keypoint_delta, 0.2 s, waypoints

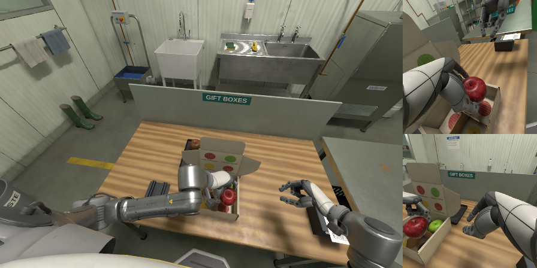R 305 572 229, -55 79 26, 15 -22 96, 6, tips 16 35 135, 17 66 136, 7 47 80, -11 44 71. L 104 636 252, 22 96 -16, -80 8 -60, 44, tips 12 -10 134, 17 -91 136, 7 -49 68, -11 -46 60. Camera 778, 0 73 68, 100 0 0

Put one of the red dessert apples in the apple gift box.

R500500500t500499500i500500500m500500500r500500500 L500528495511500512486502493t500485499i500515498m500501500r500501500
